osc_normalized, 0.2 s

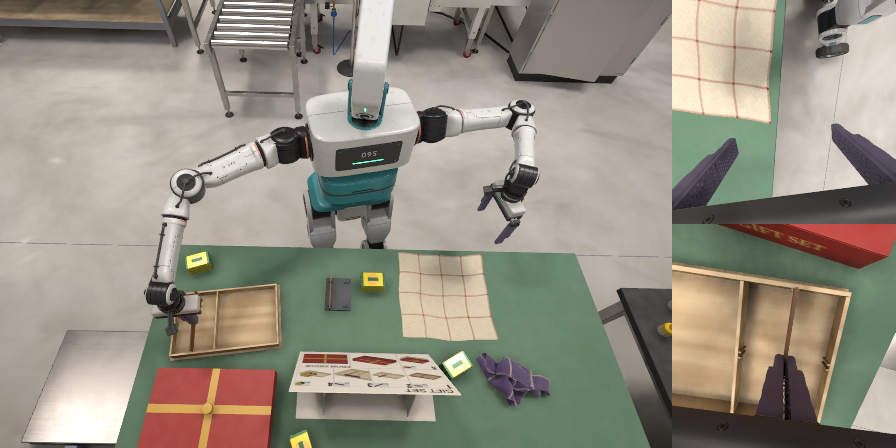R 417 -628 855, -4 1 -100, -9 -100 0, 3. L 321 420 973, 0 0 -100, -100 0 0, 128. Base. Camera 860 -267 2017, -52 13 -84, 21 98 2

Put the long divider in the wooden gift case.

[0.005, -0.001, -0.003, 0.000, 0.000, 0.000, 0.99, 0.000, 0.000, 0.000, 0.000, 0.000, 0.000, -1.00, 0.000, 0.000, 0.000]
